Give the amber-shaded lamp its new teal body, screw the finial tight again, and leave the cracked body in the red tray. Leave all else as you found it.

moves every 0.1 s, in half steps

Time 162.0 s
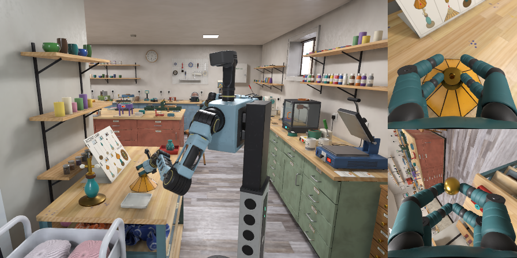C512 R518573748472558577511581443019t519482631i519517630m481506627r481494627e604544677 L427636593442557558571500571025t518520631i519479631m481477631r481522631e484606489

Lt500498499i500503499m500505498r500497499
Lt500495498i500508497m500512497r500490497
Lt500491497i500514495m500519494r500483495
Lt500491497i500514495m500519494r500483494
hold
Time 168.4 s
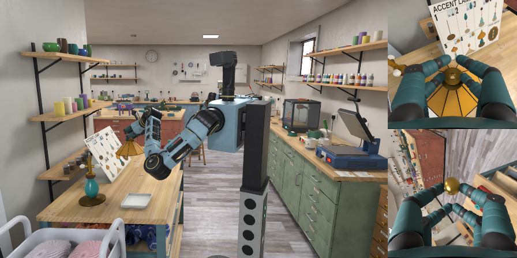C512 R518573748472558577511581443019t519482631i519517630m481506627r481494627e604544676 L410579583431558543553500585004t518512629i519492628m481480631r481521631e462593500

L405414437498476501500t500496498e458448510
L398430428500476503500e467452499
L392450419501478502500t500504502i500494502m500509497r500491497e478462489
L392468412501478502500t500506502i500492503m500506498r500494498e486470480
L392486405501480502500t500505502i500492503
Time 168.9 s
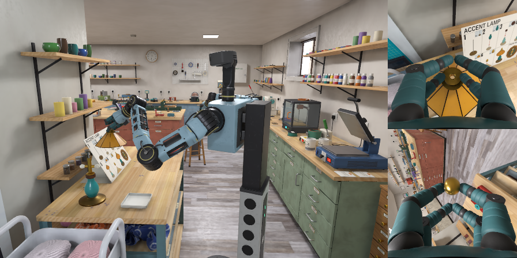C512 R518573748472558577511581443019t519482631i519517630m481506627r481494627e604544676 L388566569425558531538500592003t518512629i519492628m481480631r481521631e455584500

L397498402501480502500t500499500i500501500m500512496r500488496
L410510407500484503500t500494498i500509497m500518494r500481494
L426520420498486501500t500493498i500510496
L453540443i500507497m500518494
L473558465t500498499i500503498
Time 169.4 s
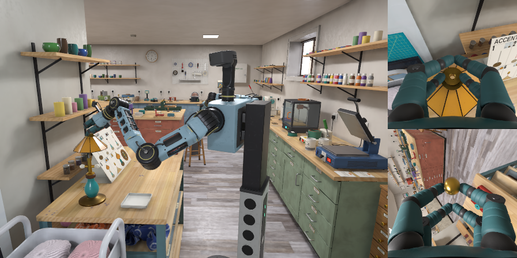C512 R518573748472558577511581443019t519482631i519517630m481506627r481494627e604544676 L370568551422558523528500596000t518509628i519496627m481480631r481520631e456582495

L490576482t500504501i500494502m500509497r500491497e526528477
L499582491501498502500t500506502i500492503m500506498r500494498e527530479
L502572496e525526483
L503554498t500499500i500501500m500512496r500488496
L503532498t500494497i500509496m500519493r500482493
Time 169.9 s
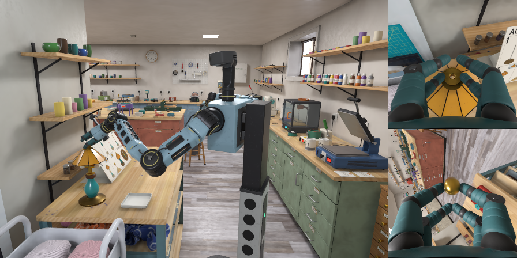C512 R518573748472558577511581443019t519482631i519517630m481506627r481494627e604544676 L368583549421558522527500596008t518514630i519489629m481479631r481521631e461588491

Lt500493497r500481493
hold
Lt500498500
Lt500504502i500494502m500509497r500491497
Lt500506502i500492503m500506498r500494498
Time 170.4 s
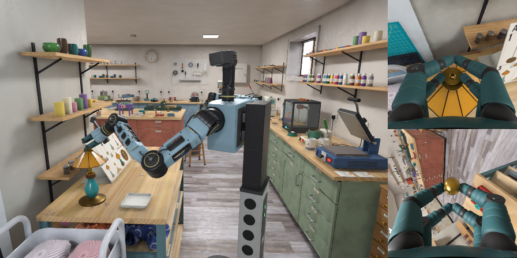C512 R518573748472558577511581443019t519482631i519517630m481506627r481494627e604544676 L369585549421558522527500596000t518509628i519495627m481480631r481521631e462588491

L503498498
L503500498t500499500i500501500m500512497r500488497
L503504498t500494498i500509497m500518494r500481494
L503506498i500510496
L503508498m500518493
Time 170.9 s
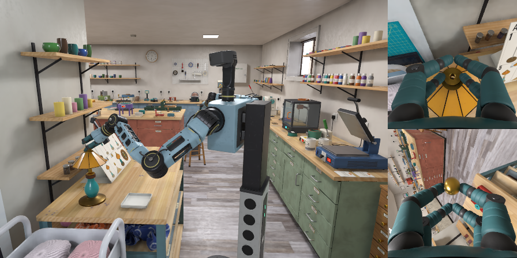C512 R518573748472558577511581443019t519482631i519517630m481506627r481494627e604544676 L369586550421558522527500596000t518509628i519495627m481480631r481521631e462589490

L503508498i500503498r500482493
L503508498t500504501i500494502m500509497r500491497
L503508498t500506502i500491503m500506498r500494498
L503508498i500492503
L503508498t500499500i500501500m500512496r500488496
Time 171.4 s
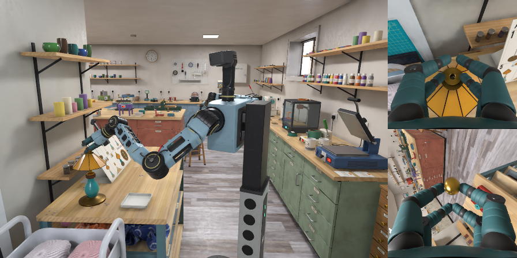C512 R518573748472558577511581443019t519482631i519517630m481506627r481494627e604544676 L369588550421558522527500596008t518514630i519489629m481479631r481521631e463590490

L503506498t500493497i500509496m500518493r500481493
Lm500519493
hold
hold
L500508497t500504502i500495502m500509497r500491497
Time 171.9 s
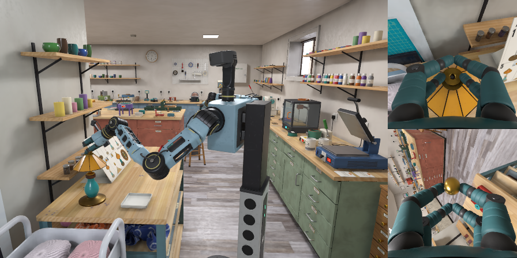C512 R518573748472558577511581443019t519482631i519517630m481506627r481494627e604544676 L369589550421558522527500596000t518509627i519495626m481480631r481521631e463590490

L500518497t500506503i500492504m500506499r500494499
L502524499i500492503r500494498
L503524498t500502500i500497501m500509497r500491497
L503516498t500502500i500497500m500506498r500494498
Lt500507501i500492501m500501499r500499499
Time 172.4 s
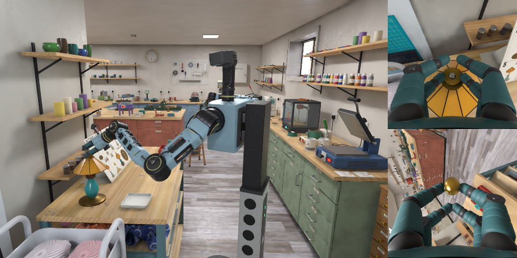C512 R518573748472558577511581443019t519482631i519517630m481506627r481494627e604544676 L369594550421558522527500596010t518515630i519488629m481479631r481521631e464592490

Lt500510502i500487502m500496500r500503500
Lt500509501m500496500r500503500
Lm500496500r500503500
Lm500498500
Lr500501500
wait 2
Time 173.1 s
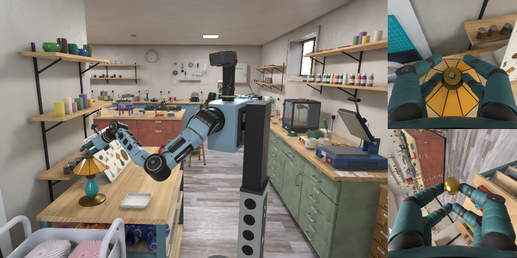C512 R518573748472558577511581443019t519482631i519517630m481506627r481494627e604544676 L369594550421558522527500596033t518525631i519476631m481475631r481525631e465592490

R514498495497500500500 L507492495t500504500i500495500m500496500r500504500
R530496494493500497500 L513484494
R559496490484502494500 L528466490
R586494486475504493500 L541452486
R611494483467504491500 L553446482e505486469
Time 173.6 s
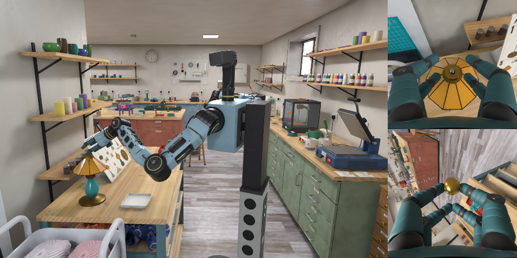C512 R528573746475566571512575435019t519482631i519517630m481506627r481494627e609543673 L374588548421557522527500596041t518528631i519471631m481471631r481529631e465591488

R622496483463504489500 L559450480
R618498483459504487500 L552462483
R607500486456506487500e518498480 L537476486
R587502488454506486500 L520486491
R569504491454506486500 L509494496
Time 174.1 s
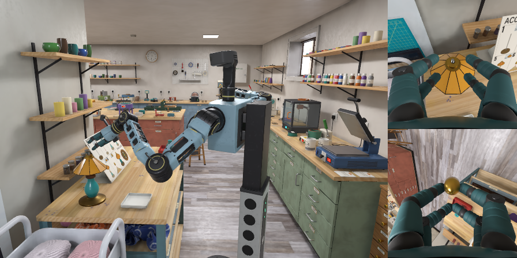C512 R550574743484585549515552416019t519482631i519517630m481506627r481494627e616541666 L382582546421557522527500596041t518529631i519471631m481471631r481529631e467589482

R551506493452506485500
R540508494454506486500
R528512498454506486500
R519518499454506486500
R512520499456504487500
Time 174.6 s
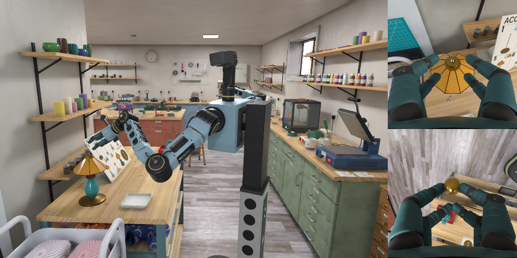C512 R558577742494598518515519403019t519482631i519517630m481506627r481494627e608541673 L382582546421558522527500596041t518529631i519471631m481471631r481529631e467589482

R506520498461504486500
R503516498470504489500
R500510497480502492500
R499506496489502495500
hold
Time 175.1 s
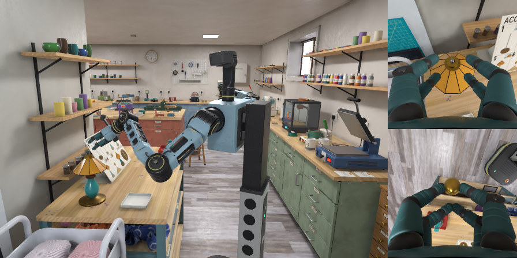C512 R558580742500600500514501401019t519482631i519517630m481506627r481494627e599543680 L382582546421558522527500596041t518529631i519471631m481471631r481529631e467589482

R502498496
hold
hold
R500498497
B500500502
B500500510
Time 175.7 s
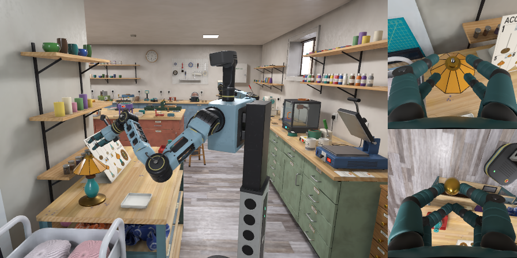C512 R557580742500600500514500401019t519482631i519517630m481506627r481494627e599543680 L382582545421558521526500596041t518529631i519471631m481471631r481529631e467589482

B499500521
B498500532
R501496494500500500500 B498501542
B498501552
B497500560
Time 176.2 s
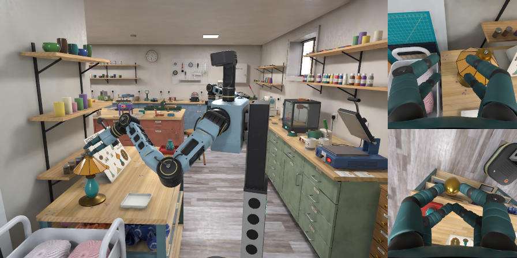C512 R531580740500600500528500404019t519482631i519517630m481506627r481494627e584543684 L387582519419558509512500599041t518529631i519471631m481471631r481529631e478589471

B496500567
B496501573
B496501577
B496500580
B496500580
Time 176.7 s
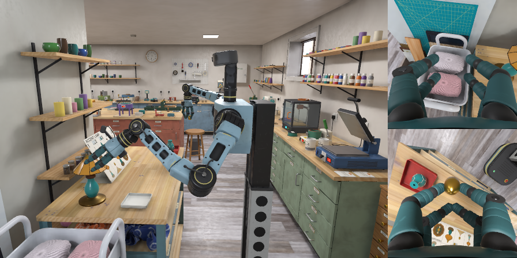C512 R484580725500600500554500416019t519482631i519517630m481506627r481494627e551543686 L407582473419558487484500599041t518529631i519471631m481471631r481529631e507589453

B497500579
B497501577
B496501573
B496501568
B497500561
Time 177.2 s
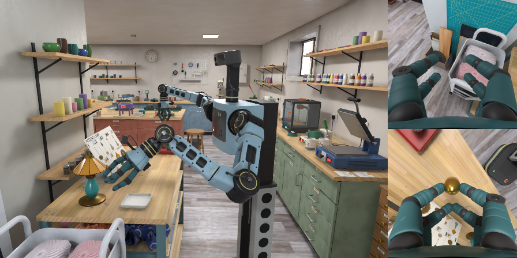C512 R444580699500600500575500433019t519482631i519517630m481506627r481494627e518543680 L438582436426558465458500591041t518529631i519471631m481471631r481529631e540589443

B498500552
B498500543
B498500533
B499500522
B500500511
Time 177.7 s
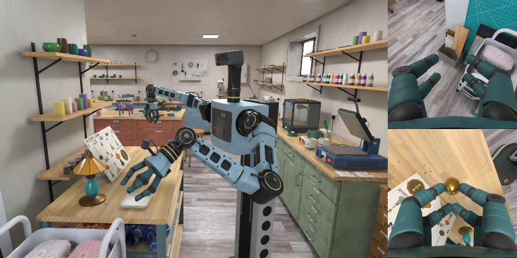C512 R428580683500600500583500444019t519482631i519517630m481506627r481494627e502543672 L455582421431558456447500585041t518529631i519471631m481471631r481529631e559589442

B500500506
B500500511
B501499523
B502499534
B502499544
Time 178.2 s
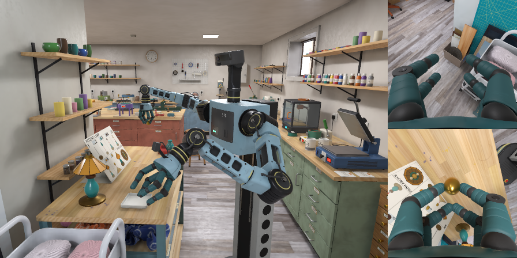C512 R417580673500600500587500450019t519482631i519517630m481506627r481494627e493543668 L466582414435558451440500580041t518529631i519471631m481471631r481529631e566589442

B502498554
B503498562
B504498568
B504497573
B503497578
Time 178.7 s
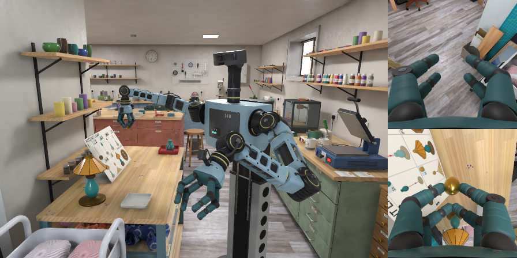C512 R392580635500600500596500473019t519482631i519517630m481506627r481494627e468543650 L502582395449558436422500563041t518529631i519471631m481471631r481529631e591589447

B503497580
B504498580
B504498579
B504497577
B503497572
